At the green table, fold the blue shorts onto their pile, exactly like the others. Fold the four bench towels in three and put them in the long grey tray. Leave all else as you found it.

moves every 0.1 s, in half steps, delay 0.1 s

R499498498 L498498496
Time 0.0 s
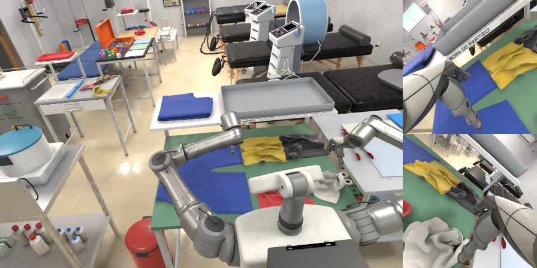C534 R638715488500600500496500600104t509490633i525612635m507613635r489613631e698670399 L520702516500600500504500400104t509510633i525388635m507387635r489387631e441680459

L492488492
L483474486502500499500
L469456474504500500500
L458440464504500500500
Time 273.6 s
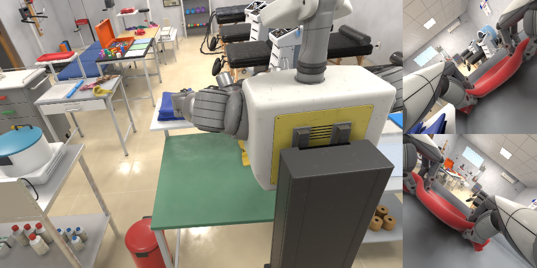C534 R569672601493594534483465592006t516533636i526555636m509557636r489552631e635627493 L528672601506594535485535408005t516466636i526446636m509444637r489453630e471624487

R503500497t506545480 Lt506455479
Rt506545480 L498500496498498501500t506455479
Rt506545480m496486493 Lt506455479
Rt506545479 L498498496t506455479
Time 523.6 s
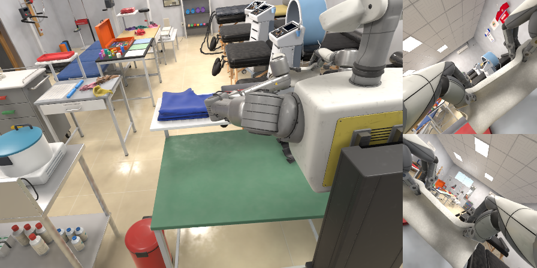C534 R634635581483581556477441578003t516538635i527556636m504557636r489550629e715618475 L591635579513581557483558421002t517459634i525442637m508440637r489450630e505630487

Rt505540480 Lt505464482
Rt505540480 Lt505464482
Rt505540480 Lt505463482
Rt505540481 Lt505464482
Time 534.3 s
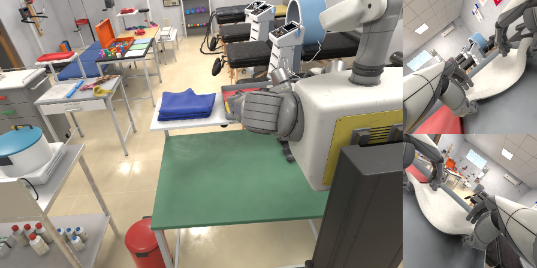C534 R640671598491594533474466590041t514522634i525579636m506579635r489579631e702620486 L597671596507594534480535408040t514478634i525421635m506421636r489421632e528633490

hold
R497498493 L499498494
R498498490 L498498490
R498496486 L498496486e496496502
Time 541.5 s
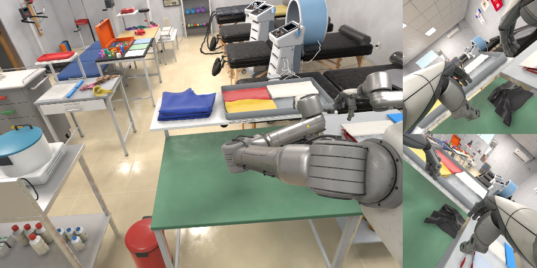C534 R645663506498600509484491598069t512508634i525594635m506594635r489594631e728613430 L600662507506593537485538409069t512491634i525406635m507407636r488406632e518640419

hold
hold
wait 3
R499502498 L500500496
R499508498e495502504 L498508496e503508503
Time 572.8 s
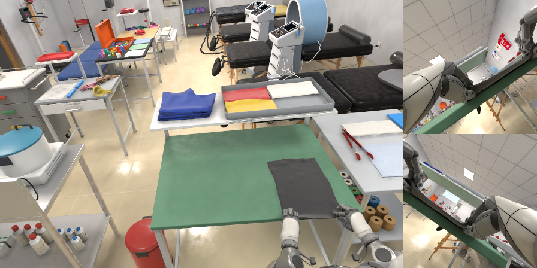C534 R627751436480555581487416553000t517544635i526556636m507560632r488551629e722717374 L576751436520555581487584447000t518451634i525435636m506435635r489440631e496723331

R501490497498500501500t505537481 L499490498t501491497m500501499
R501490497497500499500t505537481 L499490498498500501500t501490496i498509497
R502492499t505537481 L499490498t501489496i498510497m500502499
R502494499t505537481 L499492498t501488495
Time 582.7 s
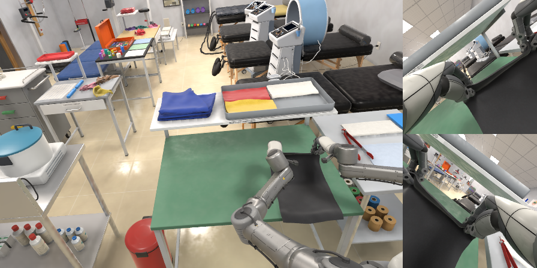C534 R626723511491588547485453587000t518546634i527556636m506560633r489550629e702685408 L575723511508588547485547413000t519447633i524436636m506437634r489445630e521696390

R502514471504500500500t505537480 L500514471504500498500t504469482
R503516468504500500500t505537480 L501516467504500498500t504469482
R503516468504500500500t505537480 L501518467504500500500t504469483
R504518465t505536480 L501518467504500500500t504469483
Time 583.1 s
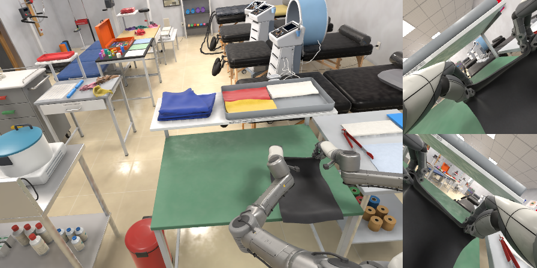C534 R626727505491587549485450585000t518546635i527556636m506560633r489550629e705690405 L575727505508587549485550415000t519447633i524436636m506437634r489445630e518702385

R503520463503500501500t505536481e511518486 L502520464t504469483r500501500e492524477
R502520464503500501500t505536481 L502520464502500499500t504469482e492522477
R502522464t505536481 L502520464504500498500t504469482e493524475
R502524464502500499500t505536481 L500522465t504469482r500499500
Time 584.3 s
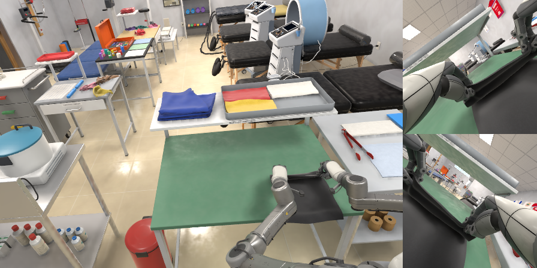C534 R626740486490584554485446583000t518546635i527556636m506560633r489550629e711703394 L576740486509584553485554417000t519447633i524435636m506436634r489445630e514718368

R503518477502500499500t505536481m500495498 L500518476503500501500t504469482r500501500
R501518478t505536481 L500518476t504469482
R501516478503500501500t505536481 L500518476502500499500t504469482
R501512482t505536481 L499514483t504469482r500499500
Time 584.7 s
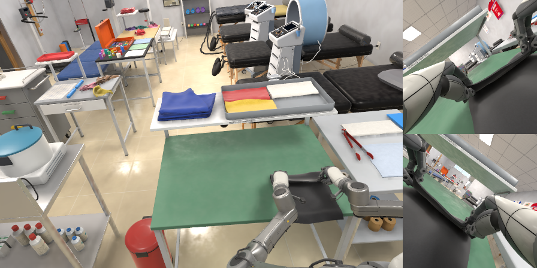C534 R626744482490583555486444582000t518546634i527556636m506560633r489550629e712706391 L576744481509583554485555418000t519447633i524435636m506436634r489445630e514722362

R501512487t505536481 L499510487502500499500t504469482
R500506491t505536481 L499504494t504469482
R500500496t505536481 Lt504469482r500501500
Rt505536481 Lt504469482
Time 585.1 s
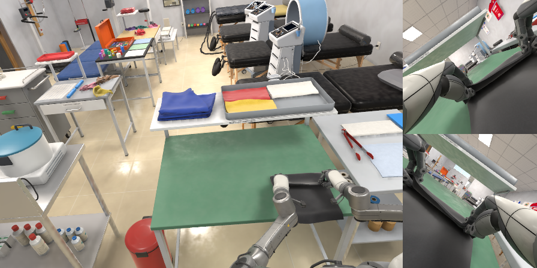C534 R626746480490583555486444582000t518546634i527556636m506560633r489550629e712708390 L576746480510583555486556418000t519447633i524435636m506436634r489445630e515723361

Rt505536481 Lt504469482
Rt505536481 Lt504469482r500499500
R501498497502500499500t505536481 L498498496t504469482
R500498496t505536481 L499498494503500501500t504469482
R501500493504500500500t505536481 L499498492506500499500t504469482r500501500
R500498491507498501500t505536481 L500498491508500499500t504469482
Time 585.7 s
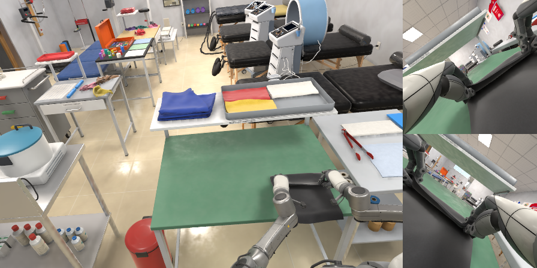C534 R626746479490582556486443581000t518546634i527556636m506560633r489550629e713709389 L576746479510582557486557419000t519447633i524435636m506436634r489445630e515725359

R501500488508498503500t505536481 L500500489508500499500t504469482
R501500488508500503500t505536481 L500500489508498499500t504469482r500499500e509512485
R500500491507500501500t505536481 L500500491506500499500t504469482e508510488
R501498493506500499500t505536481 L499500492506500499500t504469482e510510489
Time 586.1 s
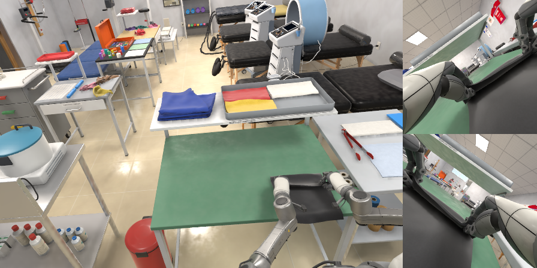C534 R626746478489579561486438578000t518546634i527556636m506560633r489550629e713711387 L576746477510579561486562422000t519447633i524435636m506436634r489445630e517727355

R499498494504500500500t505536481 Lt504469482r500501500e508508492
Rt505536481 Lt504469482
Rt505536481 Lt504469482
Rt505536481 Lt504469482r500499500
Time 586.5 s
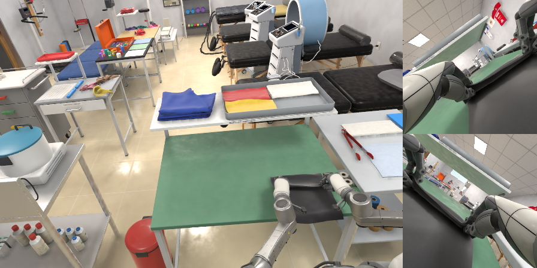C534 R626746477489578562487437577000t518546634i527556636m506560633r489550629e713712386 L576746477510578562486563423000t519447633i524435636m506436634r489445630e517728354

Rt505536481 Lt504469482
Rt504530485i493480491m500498499r500503501 Lt502475486i498519492m500505497r500496501
Rt500509494i497496497m500506500r500513502 L501496497t499497496i500506496m500498499r500489502
Rt497485499i498513499m500514502r500518502 Lt496521501i500492499m501489501r500485501
Rt496478500i499518500m500515502r500520501 Lt496525502i500489500m501487502
Rt496476501i499519499 Lt495528502i500488501m501489502r500489500
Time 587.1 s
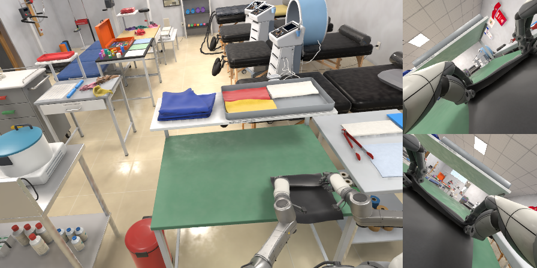C534 R626746477489578562487437577011t517540633i526564636m506570634r488565631e713711386 L576746477510578562487563423011t517458633i525432635m506429634r489432631e517728354

Rt498489500i499510499r500509500 Lt498513500i500494500m500496500
Rt500498500i499502499 Lt499504500i500499500
Lt500499500
R500498496 L501498497
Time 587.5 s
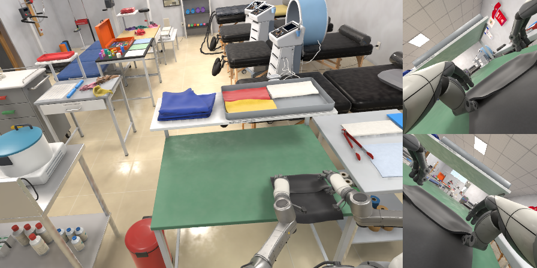C534 R626746477489578562486437577037t514524634i525577635m506577635r488577631e713711386 L576746477510578562487563423037t514476634i525423635m507423635r489423631e517728354

R500496496 L500496496
R500496496
R500496496 L500496496
R500496496 L499496494
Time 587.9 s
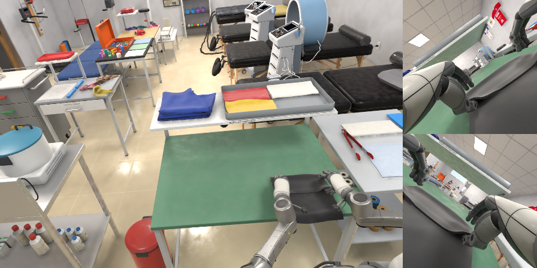C534 R626746476489578562486437576036t514525634i525577635m506577635r488578631e713712386 L576746476510578562487563423036t514475634i525424635m507423635r489423631e517728354

R500496496
R500496496 L500496496
R500498496 L502496495
R500498496
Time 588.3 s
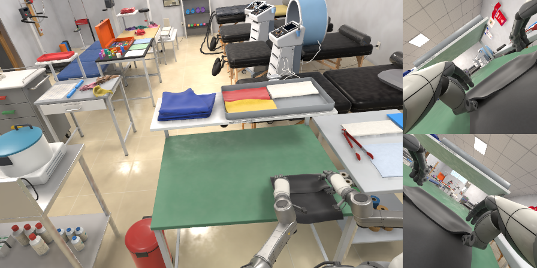C534 R626746476489578562486437576036t514525634i525577635m506577635r488578631e714712386 L576745475510578562487563423036t514475634i525424635m507423635r489423631e517728353

R499496494e500494504 L499498494
hold
L498496496
R501498497
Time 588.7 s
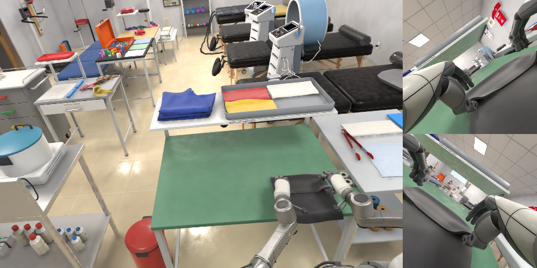C534 R626745475489578562486437576036t514525634i525577635m506577635r488578631e714711386 L575745475510578562487563423036t514475634i525424635m507423635r489423631e516728353

hold
hold
R501498497
hold
L501498497
L502498495
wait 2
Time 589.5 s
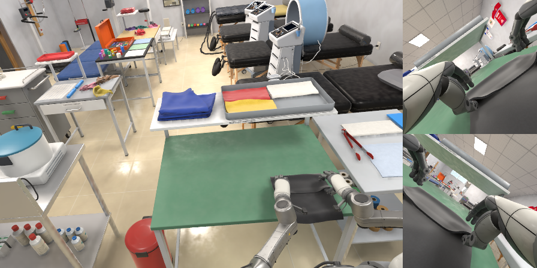C534 R626745475489578562486437577036t514525634i525577635m506577635r488578631e714711386 L576745474510578562487563423036t514475634i525424635m507423635r489423631e516728353

R500498496
R499496494 L500496496
R500496491 L500494491
R501494487 L501494487
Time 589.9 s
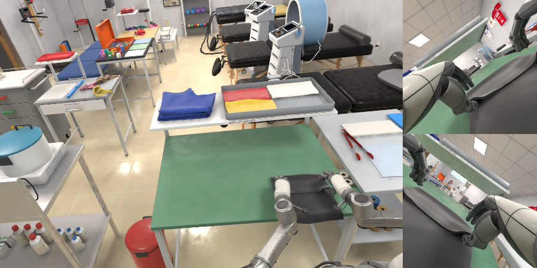C534 R626745474489578562487437576036t514525634i525577635m506577635r488578631e714711386 L576745474510578562487563423036t514475634i525424635m507423635r489423631e516728352

R501494482 L501494482
R501494482497500499500 L500494480498500501500
R500494480 L501494482
R503494481 L501494482
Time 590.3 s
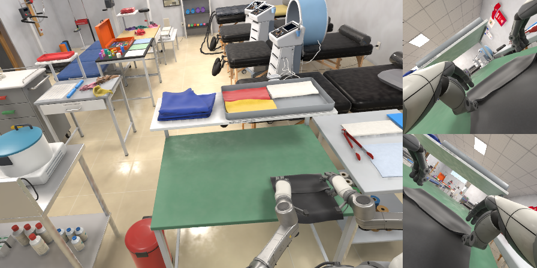C534 R626744471489578561486438577036t514525634i525577635m506577635r488578631e716711385 L576744470510578562486562423036t514475634i525424635m507423635r489423631e514728350

R500494480 L503494481
R501494482 L500494480
R501494482 L501494482
R500494485e503496503 L500496485498500501500
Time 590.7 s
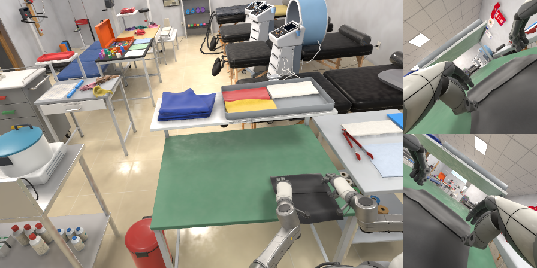C534 R627743467489578561486438577036t514525634i525577635m506577635r488578631e717712383 L576743467510578561486562423036t514475634i525424635m507423635r489423631e513729348

R499496487 L501496488
hold
hold
hold
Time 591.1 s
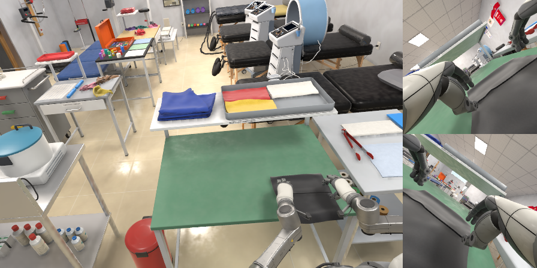C534 R626743466489578561486438577036t514525634i525577635m506577635r488578631e717712383 L576743465510579561486561422036t514475634i525424635m507423635r489423631e512729348

Le484484514
Le463460530
Le450442544
Le449432549
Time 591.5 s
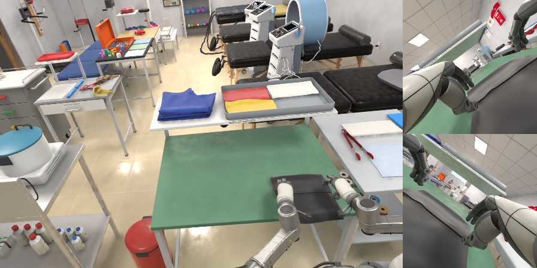C534 R626743466489578561486438577036t514525634i525577635m506577635r488578631e717712383 L576743465510579561486562423036t514475634i525424635m507423635r489423631e506722353

Le456428553
Le463424554
Le470428551
Le484454533
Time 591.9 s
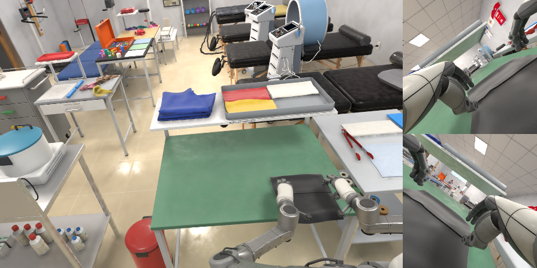C534 R626743466489578561486438577036t514525634i525577635m506577635r488578631e717712383 L576743465510578561486562423036t514475634i525424635m507423635r489423631e497707363

hold
hold
R502492484t500498500i500502500m500502500r500502500 L502492484502502499500t500501500i500499500r500499500
R501486469503498501500t499495500i500505500m500505500r500505500 L501486469504502498500t499504500i500495500m500496500r500495500
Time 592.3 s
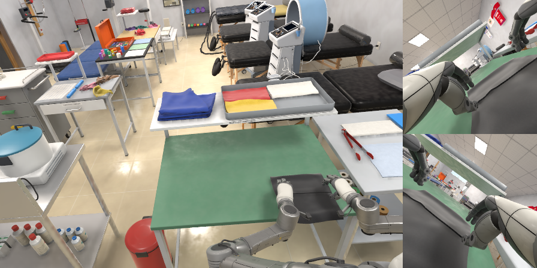C534 R626743465489579561486438577037t514524634i525577635m506577635r488578631e718712383 L576742464510578561486562423036t514475634i525423635m507423635r489423631e496705364

R500482452505496502500t499492500i500508500m500508500r500508500 L500482452505502498500t499508500i500492500m500492500r500492500e480498476
R501482443507496501500t498490500i500510500m500510500r500510500 L501482443506504499500t498510500i500490500m500490500r500490500
R501488438507496501500t498490500i500510500m500510500r500510500e514512478 L501488438506504499500t498511499i500490500m500490500r500490500
R498494437507498501500t499492500i500508500m500508500r500508500e514514476 L502494436508504499500t499509499i500491500m500491500r500491500
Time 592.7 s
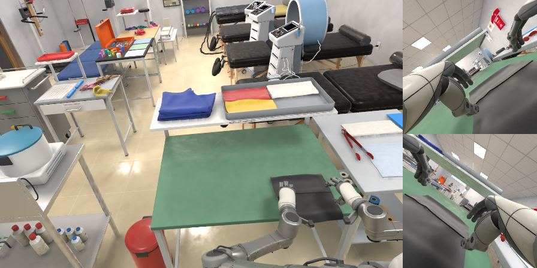C534 R626739454486576564485434574060t512513634i525589635m506589635r488590631e722714378 L576739453512576564485565426058t513486634i525412635m507412635r489412631e491705357

R498504433512498501500t499495500e512520468 L500504432512504497500t499506500
R500512430515496504500e511526460 L500512430514504498500
R501522428517496503500e511528456 L501520429516504497500
R500528432517496503500e507528457 L501526434518504496500
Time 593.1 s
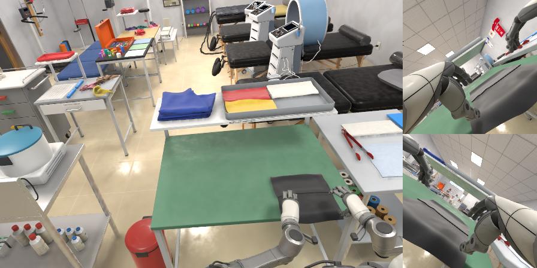C534 R626741439484569571485427567069t512508634i525593635m506593635r488594631e724719370 L576741439515569571485573433070t512492634i525406635m507406635r489406631e488709345

R500532445517496503500e502524464 L500532445517504494500
R498536461515498504500e498520470 L500536461515502495500
R498540475515498504500e491518480 L504540474514502496500
R496544482515498504500e487518486 L507544482514502496500
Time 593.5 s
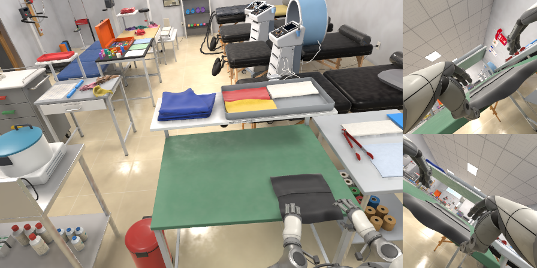C534 R625748431481559578486419557069t512508634i525593635m506593635r488594631e724724364 L576748430519559578486581442070t512492634i525406635m507406635r489406631e489714337

R498540490512500503500 L507540490512500497500
R500532496508500503500 L503532497510500498500
R499522507 L501524508
R499516518502500499500 L501516517
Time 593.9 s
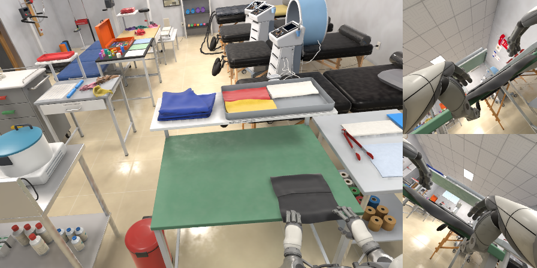C534 R625755430479553582487415552069t512508634i525593635m506593635r488594631e721726362 L577755430520553582487585449070t512492634i525406635m507406635r489406631e493718337

R501510526 L501510526
R501506526500500500500 L501506526
R500500524 L500500524
R499498522 L499498522
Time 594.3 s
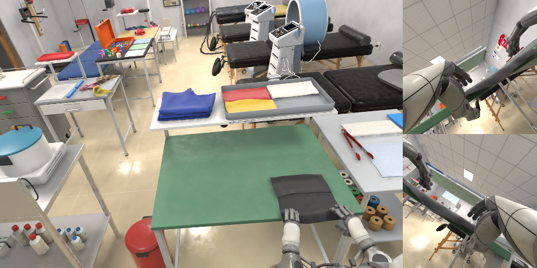C534 R625757436479553582487415551069t512508634i525593635m506593635r488594631e720726364 L577757435520553582487585448070t512492634i525406635m507406635r489406631e495719340

R499498522 L498496521
R500498520 L500496520
R500496515e496492515 L500496515
R500496511 L500496511
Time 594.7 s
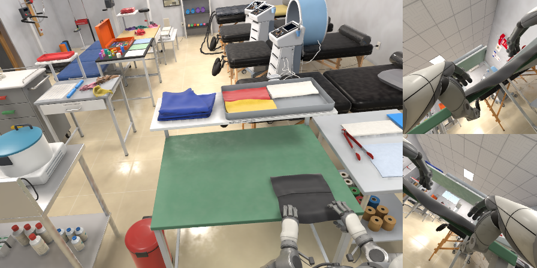C534 R624757440479553582487415551069t512508634i525593635m506593635r488594631e719725367 L577757440520553582487585448070t512492634i525406635m507406635r489406631e496718343

L501498506
L501498502
hold
hold
R501496497t500502500i500498500m500498500r500498500 L500496496t500499500i500502500m500502500r500502500
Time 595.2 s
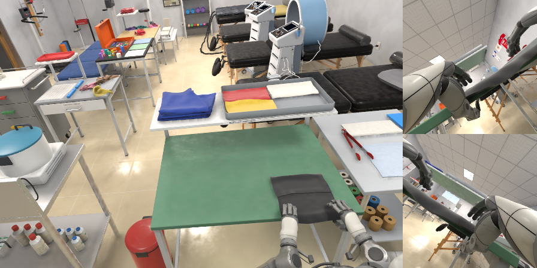C534 R624757441479553582487415551069t512508634i525593635m506593635r488594631e718724367 L577757441520553582487585448070t512492634i525406635m507406635r489406631e496718343

R502494495t501505500i500494500m500495500r500495500 L499494494t501496500i500505500m500505500r500505500
R501494493t501505500 L499494494i500505500
R501494493t501504500i500495500m500495500r500495500 L499494494t501496500i500505500m500505500r500505500
R502494495t501504500i500495500m500495500r500495500 L499494494t501496500i500505500m500505500r500505500
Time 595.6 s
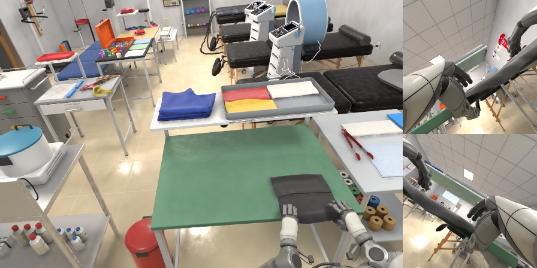C534 R624756440479553582487415551059t512513634i525588635m506589635r488589631e719724367 L577756440520553582487585448062t512489634i525411635m507411635r489411631e495718343

R502492495t501504500i500495500m500495500r500495500 L499492494t501496500i500505500m500505500r500505500
R502492495t501504500i500495500m500495500r500495500 L499492494t501496500i500505500m500505500r500505500
R502494495t501504500i500496500m500495500r500495500 L499494494t501496500i500505500m500505500r500505500
R502494495t501504500i500496500m500496500r500495500 L500494496t501496500i500505500m500505500r500505500
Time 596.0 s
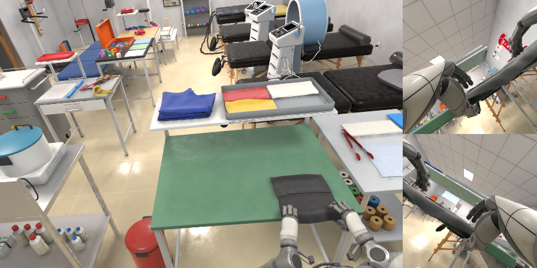C534 R625755440479553582487415552048t513518634i525581635m506582635r488583631e720724367 L576755439520553582487585448050t513484634i525418635m507417635r489417631e494718342

R502494495t501504500i500496500m500496500r500495500 L500494496t501496500i500505500m500505500r500505500
R502494495t501504500i500496500m500496500r500495500 L500494496t501496500i500505500m500505500r500505500
R502494495t501504500i500496500m500496500r500495500 L499494494t501496500i500505500m500505500r500505500
R502494495t501504500i500496500m500496500r500495500 L499494494t501496500i500505500m500505500r500505500
